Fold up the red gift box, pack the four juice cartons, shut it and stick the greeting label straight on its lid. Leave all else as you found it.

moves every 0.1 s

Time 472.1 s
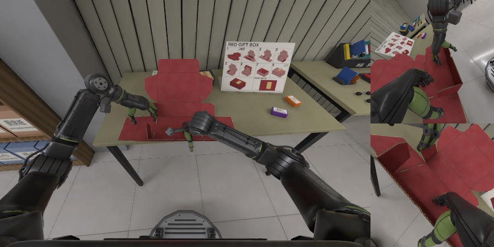C549 R505635338503599490474510596096t516491623i521605625m504606626r488607621l472603603e580602292 L453612349500600500405500469070t515496625i521411626m504410625r488410622l472409608e404596285 E500549

R504516496t500502500
R504516496t500502501 Lt500502500i500498500m500498500r500498500l500498499
Rt499498501i500497501m500498500r500493500l500496502 L496497500t500514499i500486500m500486500r500489500l500489495
Rt499501501i500496502 L487494500t500516498m500484500r500484500l500488494
L479493502500497500500t500513498m500487500
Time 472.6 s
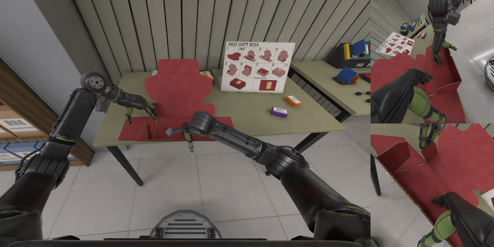C549 R505635337503599489474511596096t515489623i521601626m504608624r488601621l473598606e580602292 L450610349500600500405500469096t515509624i522398625m504397625r487397622l472398604e402596284 E500549

L475493505500492500500i499496499r500493500l500496498
L478498508499485501500e493500494
Rt500501500 L485503512498478501500r500499500
Rt500499500i500501500m500497502 L491507515498474501500
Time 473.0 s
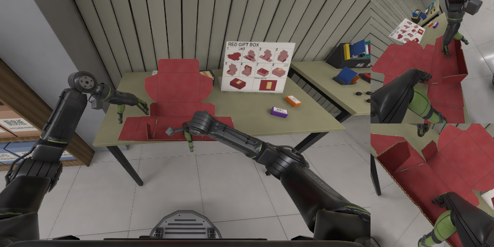C549 R505635337503599489474512596096t516491623i521600626m504608624r488600621l473597606e580602292 L441610353499600498416498445096t515513623i521395624m504394625r487393622l472396602e399595281 E500549

Rt500498499i500502500 L493508515498472501500
Rt499497499m500498502 L493508514498472501500
Ri500501500 L493508515499473502500
L493508515499473502500
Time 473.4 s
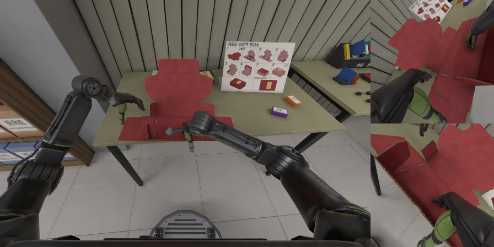C549 R505635337503599489474512596096t515487622i521602626m504608624r488600621l473597606e580602292 L437614359498600495447495416096t515513623i521395624m504394625r487393622l472396602e399597280 E500549

Rt500504501i500499500m500497502 L493508514498472501500
R504515497t500505501 L493508514498472501500
Rt500509503i500494501m500491502r500495500l500499501 L492508515498472501500
Rt500508503i500494501r500494500 L494511515499476501500
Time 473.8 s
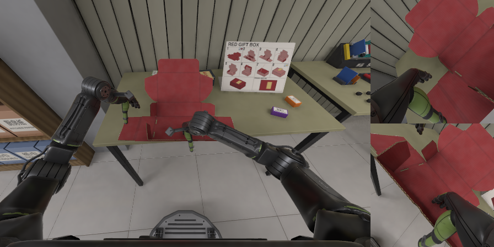C549 R505635337503599489474512596096t515491623i521599626m504608623r488598621l473596606e580602292 L433618365500600492486492401096t515513623i521395624m504394625r487393622l472396602e403599282 E500549

L495518514499481501500
L498527513499488501500
Rt500506502 L499535513
Rt500504501i500499500m501491502 L501535510500499500500
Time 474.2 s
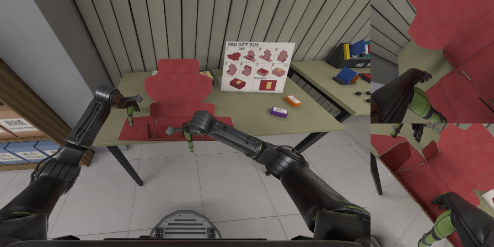C549 R505635337503599487474513596096t515489623i521597626m503608623r488594621l473596607e579602292 L432631370500600490501490400096t515513623i521395624m504394625r487393622l472396602e407602283 E500549

Rt500504501i500500499 L501526505
R504515499t500504501m500492502 L501516498
Rt500503501i500501500 L500506492
R504514498t500502501 L499502488500499500500
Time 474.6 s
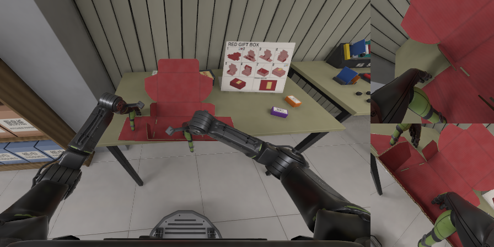C549 R505635337503599487474513596096t515488623i521596626m504607623r488594621l473596607e580602292 L432636368500600492501492400096t515513623i521395624m504392625r487393622l472396602e408605280 E500549

Ri500501500 L499502486500497500500
L499501485499495500500m500502500
L498501484499495500500
Ri500501500 L498502484499494500500m500506501
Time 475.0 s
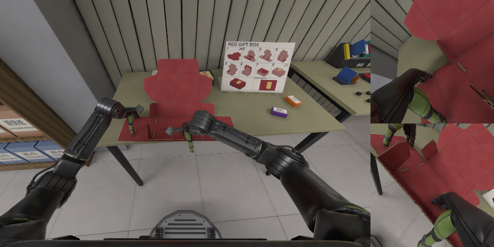C549 R505635337503599487473513596096t514488623i521597626m504607623r488594621l473596607e579602292 L431636362501600493508493401096t515513623i521394624m504388624r487393622l472396602e405607275 E500549

Rm500493502 L498502484498493500500
L498501486498494500500m500509502
L499502488498496500500i501500500m500511502
Rt502504501 L500502492m499512502
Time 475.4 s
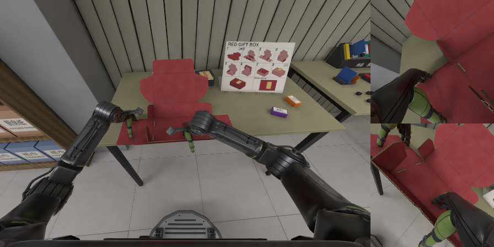C549 R505635337502599487473513595096t513487623i521597626m506606623r488594621l473596607e580602292 L431636357501600493515492401096t515513623i521394624m504387624r487393622l472396602e403609271 E500549

Lm499514503
Li500501500m500515503
Lm500516503
R504515498 Lm500516503
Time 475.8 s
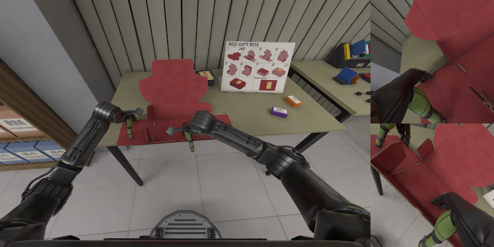C549 R505635337502599488473513595096t513489623i521595626m506605624r488594621l473596607e580602292 L431636357501600493515493401096t515513623i521395624m504389624r487393622l472396602e403609271 E500549

Li500499500m500516502
Lm500517502
hold
Lm501517502
L502502499
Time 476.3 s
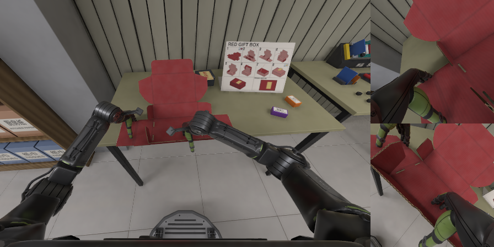C549 R505635337502599488472512595096t513489623i521595626m506605624r488594621l473596607e580602292 L430636357501600493515493401096t515512623i521394624m503392625r487393622l472396602e403609271 E500549

R504514499 L501500501m501517502
R504513499 L501498505
R504512498 L501498512499503500500
R504511498 L501499516499505500500m501512501
